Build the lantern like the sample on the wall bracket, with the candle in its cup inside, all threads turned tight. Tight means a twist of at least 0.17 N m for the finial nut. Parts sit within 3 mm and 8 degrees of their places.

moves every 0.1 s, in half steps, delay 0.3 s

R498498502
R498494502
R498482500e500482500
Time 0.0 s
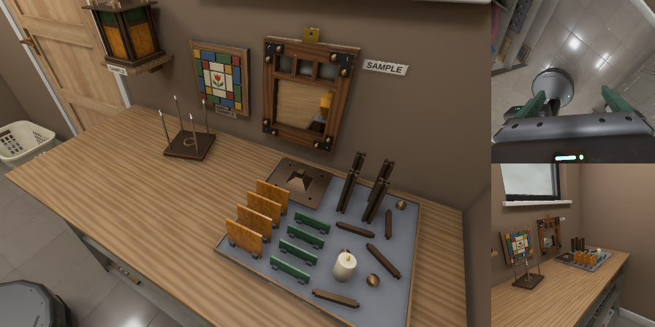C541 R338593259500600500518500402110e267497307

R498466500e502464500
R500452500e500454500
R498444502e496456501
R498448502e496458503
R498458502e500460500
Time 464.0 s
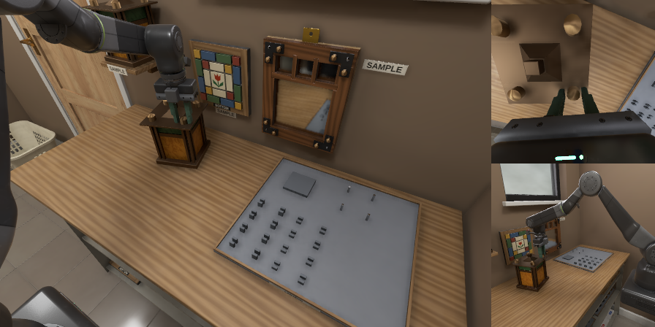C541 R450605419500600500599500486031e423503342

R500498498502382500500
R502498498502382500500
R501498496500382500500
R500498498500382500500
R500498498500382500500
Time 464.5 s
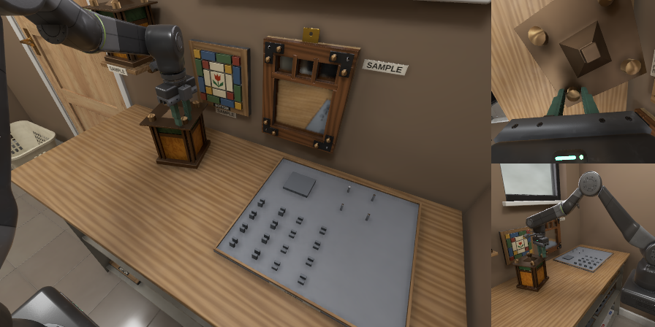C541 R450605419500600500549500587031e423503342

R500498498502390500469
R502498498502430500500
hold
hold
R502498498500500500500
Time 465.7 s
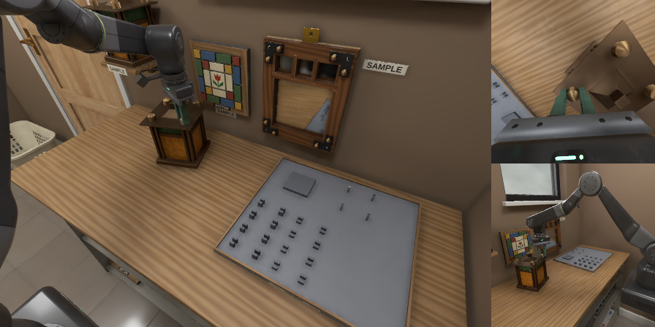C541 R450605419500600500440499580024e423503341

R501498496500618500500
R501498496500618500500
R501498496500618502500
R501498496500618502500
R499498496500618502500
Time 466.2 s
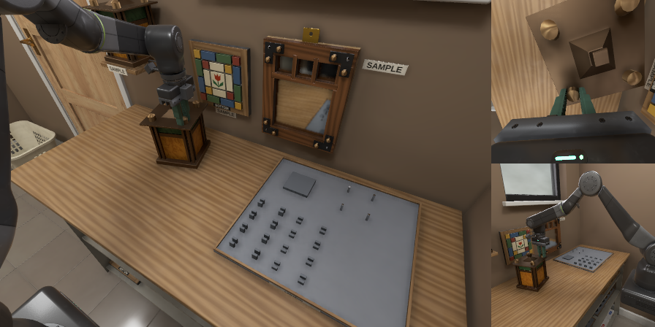C541 R450605419500600501542499591024e423503341

R499498496498618502500
R499498496498618502500
R499498496500618502500
R499498496500618502500
R499498496500618502500
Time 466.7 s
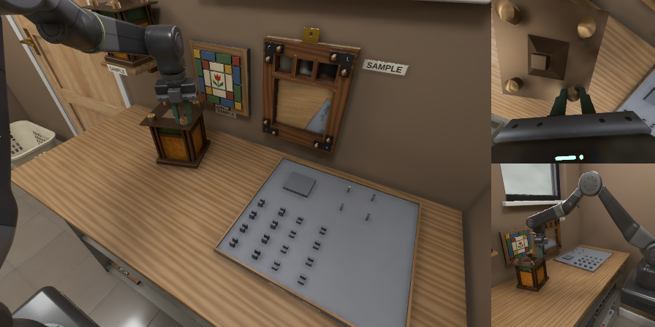C541 R451605420500600501600500494024e423503342

R499498496500620502500
R499498496500620502500
R499498496502618502500
R499498496502618502500
R497498496500618502500
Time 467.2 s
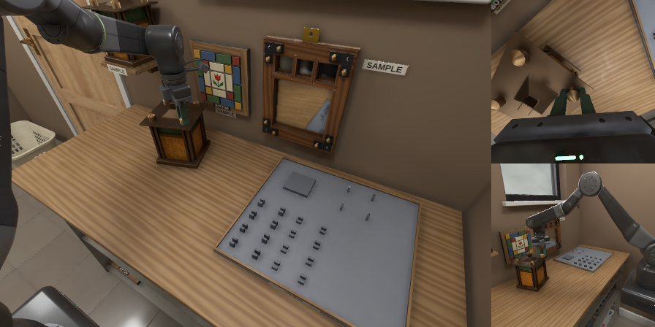C541 R451606419501600500551500414024e423504342

R497498496500618500500
R499498496500618500500
R500498498500618500500
R500498498500610500510
R500498498502570500508
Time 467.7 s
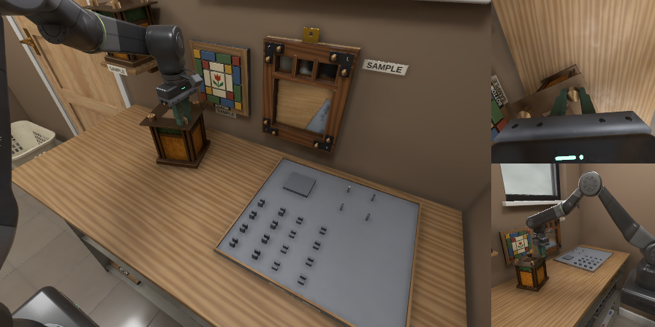C541 R451606419500600500438500422024e423503342

hold
R500498498500504500500
hold
hold
hold
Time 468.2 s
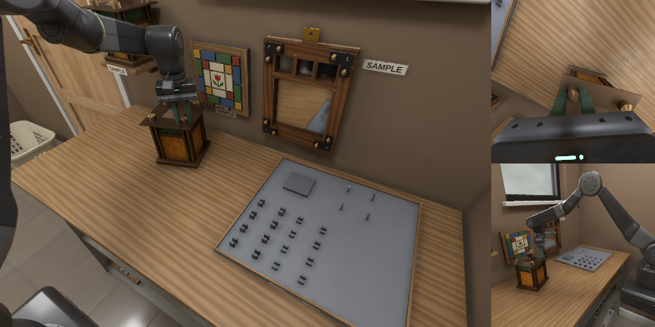C541 R451606419500600500401500485024e423503342

hold
R499498496500452500500
R500498498500402500500
R500498498500382500500
R502498498500382500500
R501498496500382500500
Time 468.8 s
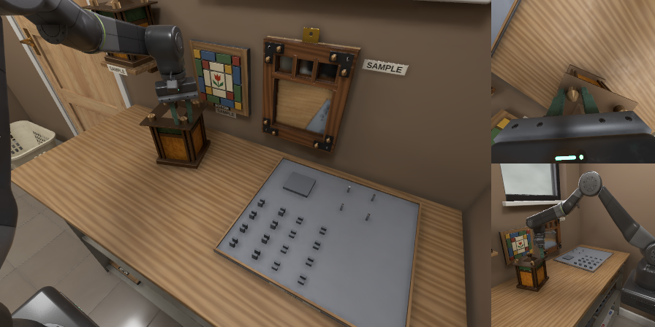C541 R450606419500600500407500462032e423503342

R502498498500382500500
R500498498500382500500
R500498498500382500500
R499498496500382500500
R501498496500382500500
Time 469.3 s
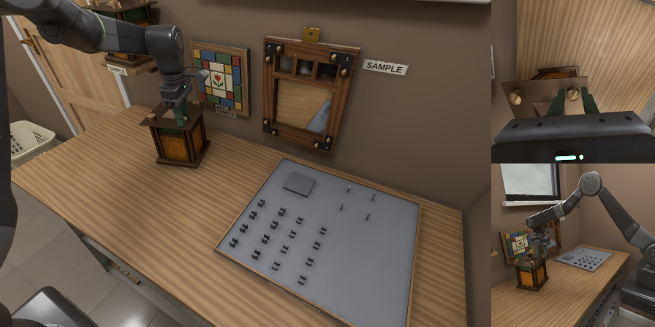C541 R450606419500600500491500400032e423503342

R502498498500382500500
R500498498500382500500
R500498498500382500500
R500498498500382500500
R502498498500384500500
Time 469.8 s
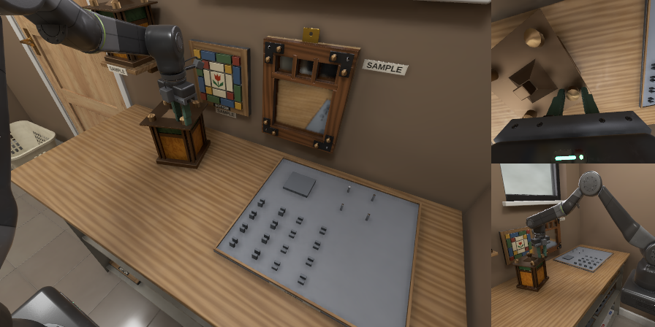C541 R450605419500600500578500437032e423503342

R502500498500384500500
R502498498502382500500
R499498496502382500500
R499498496500382500500
R500498498500382498500
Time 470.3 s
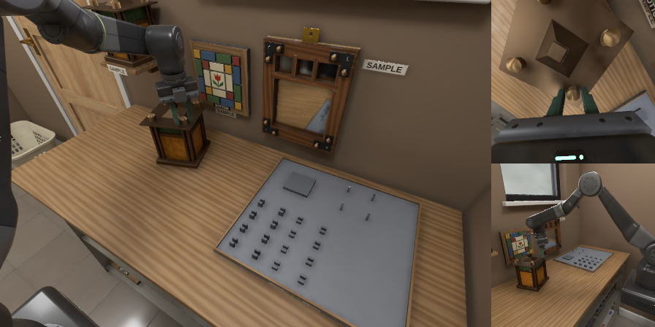C541 R450606419500600500587500549032e423504342

R502498498500382498500
R500498498500382500500
R500498498500382500500
R502498498500390500468
R501498496500430500500
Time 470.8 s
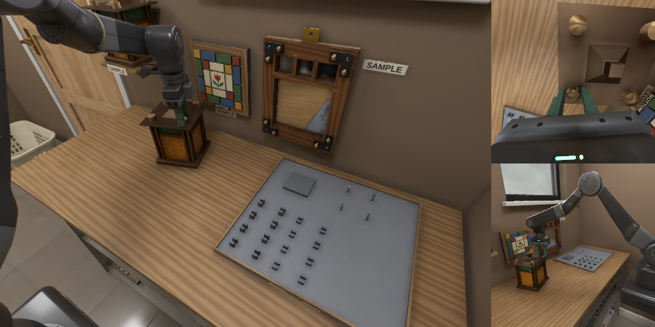C541 R450606419500600500497500600032e423503342

R502498498502474500500
R500498498
R500498498500500500500
hold
hold
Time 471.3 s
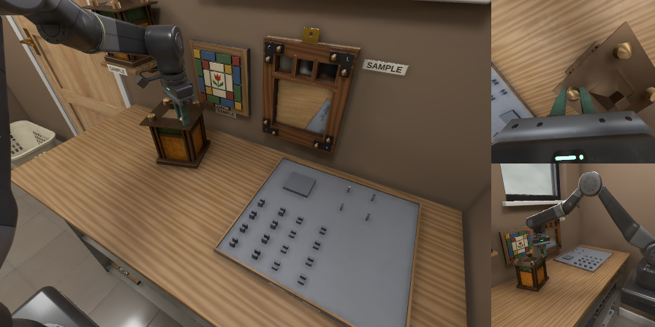C541 R450606419500600500437500578024e423503342

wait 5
R500498498500546500500
R500498498500592500500
R500498498500610502500
R500498498500610502500
R499498496500610500500
R499498496500610500500
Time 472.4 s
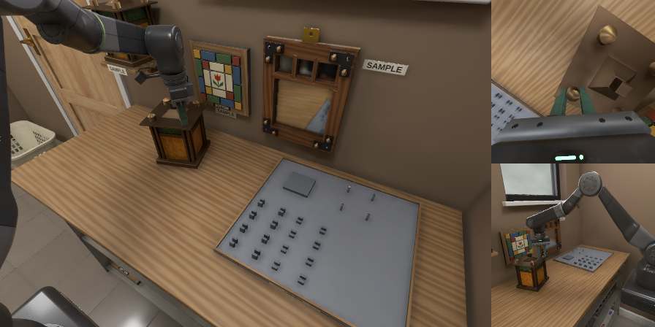C541 R450606419500600500476500597024e423503342

R499498496500612500500
R499498496500612500500
R499498496500612500500
R499498496500610500500
R499498496500610500500
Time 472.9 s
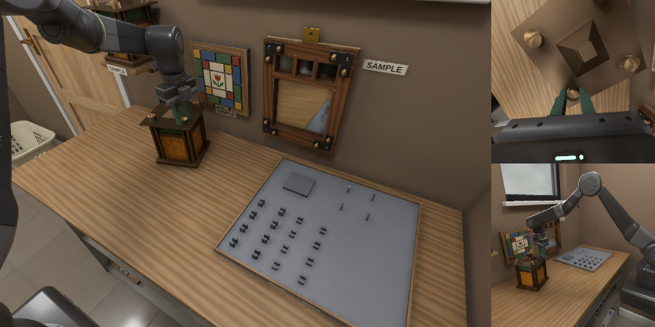C541 R450606419500600500570500571024e423503342

R499498496500612500500
R497498496500612500500
R497498496500610500500
R497498496500610500500
R497498496500612500500
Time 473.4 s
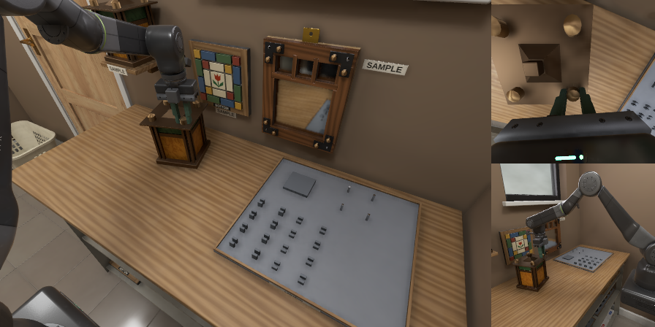C541 R451606420500600500597500477024e423504342

R497498496500612500500
R497498496502610500500
R497498496502610500500
R497498496500610502500
R497498496500604502500
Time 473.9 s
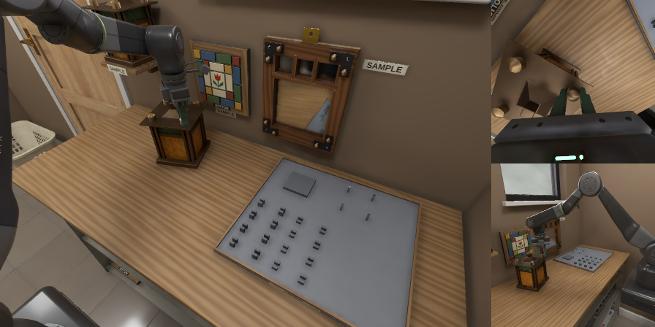C541 R451606419500600500540500408024e423504342

R497498496500596502500
R497498496500586502500
R497498496500578500500
R497498496500574500500
R499498496500568500500
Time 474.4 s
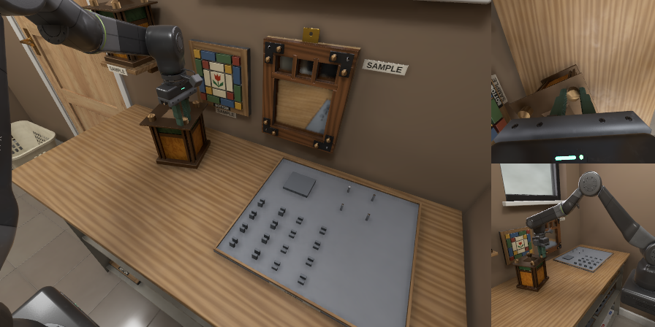C541 R451606419500600500441500419024e423504342

R499498494500562500500
R499498494500554500510
R499498494500534500507
hold
R497498496
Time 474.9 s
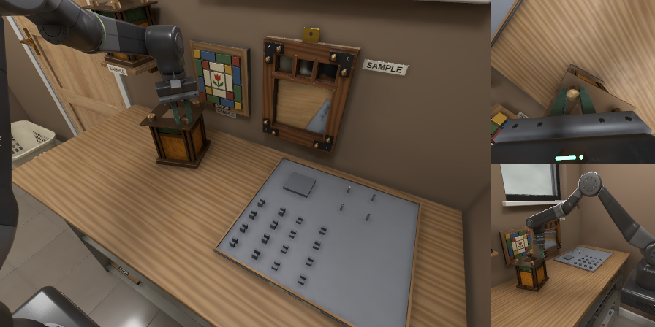C541 R450606420500600500405500468024e423504342

hold
hold
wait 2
R502480498
R501458496
R498428492500490500500
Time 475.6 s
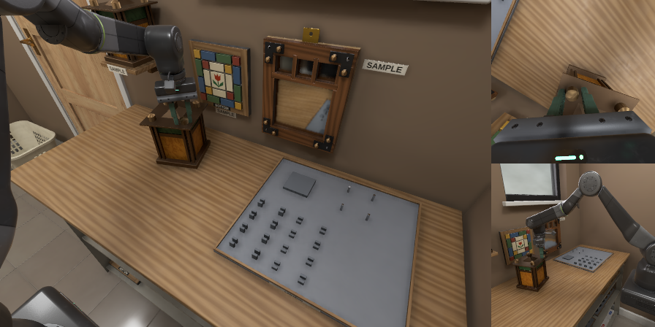C541 R450606419500600500403500478031e423503342

R494412489500478500540
R485416479502460500540
R477436468500442500540
R472456463500434500540
R472466463500432500540
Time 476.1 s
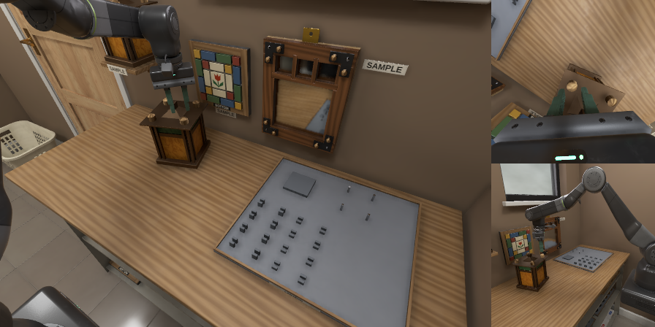C541 R450595419500600500404500473031e422499337

R469472459498432500540
R466474456498434500522
R466476454500434500500
R466480454500436500500
R468492454500448500500
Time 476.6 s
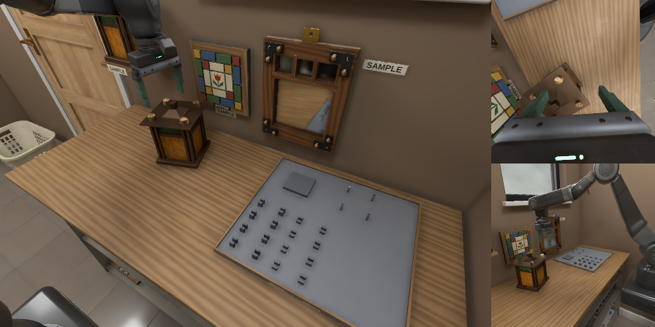C541 R443581411500600501432501427098e418490325

R469504459500464500500
R480514472500482500500
R489520484
R496516493
hold
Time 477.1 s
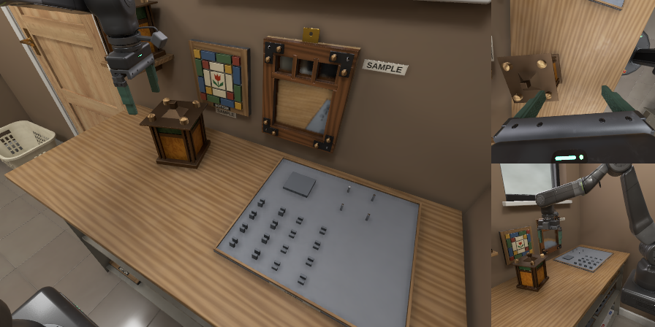C541 R434577399500600501480501402110e414483314

hold
hold
hold
hold
hold
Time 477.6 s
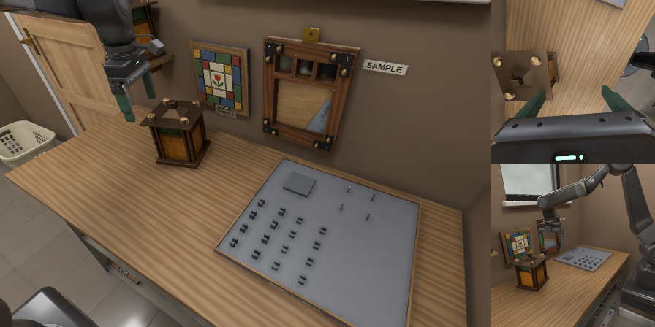C541 R432580397500600501485501401110e413483314

hold
hold
hold
hold
hold
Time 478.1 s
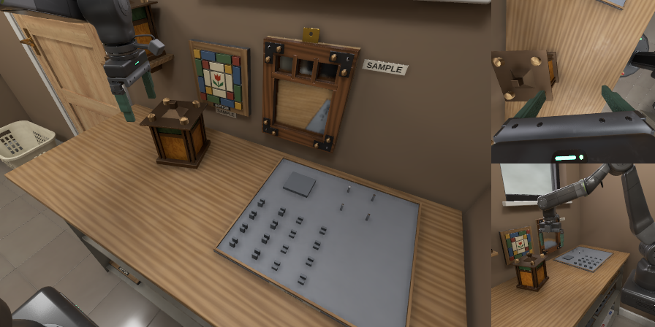C541 R432580397500600501485501401110e413483314

done
